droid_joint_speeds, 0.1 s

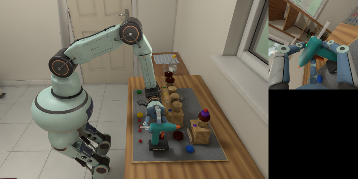R joints 4 51 109 -93 85 -13, 413 -286 909, -1 -100 -6, -4 6 -100, 53, tips 0 -32 146, 31 17 147, -32 18 146. Torso joints 259. Base. Camera 305 -843 1487, 1 83 -56, 100 -3 -3

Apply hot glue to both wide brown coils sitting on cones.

[0.10, 0.18, -0.18, 0.03, -0.05, 0.07, 0.73, 0.000, 0.000, 0.000, 0.000, 0.000, 0.000, 0.000, 0.000, 0.000, 0.000, 0.000, 0.000, 0.00]
